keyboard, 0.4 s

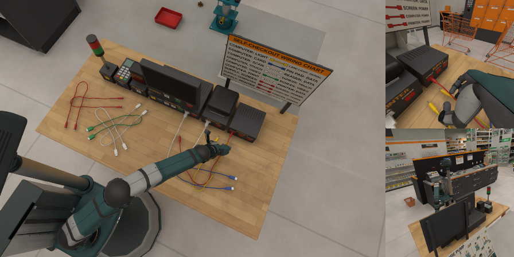R 129 1154 345, -8 83 55, 95 24 -22, 13, tips 17 27 106, 18 66 108, 6 44 75. Base. Camera 2088, 0 94 35, 100 0 0

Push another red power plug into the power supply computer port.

> a48 r1 s11 k7 q14 l5 x1
